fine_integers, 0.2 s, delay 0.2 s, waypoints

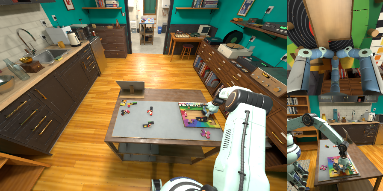R 548 -341 830, 1 -2 -100, 81 -58 2, 7, tips 0 -11 131, 11 6 131, -9 5 132. Base. Camera 50 212 1563, 70 2 -72, 3 -100 0
54842,-34051,82956,27745,14197,58,681,0,-1115,13142,1054,610,13116,-943,542,13157,0,0,0

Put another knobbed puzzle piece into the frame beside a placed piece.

54846,-34062,82964,27788,14220,5,816,0,-1325,13146,1259,708,13120,-1143,643,13161,4,-47,0
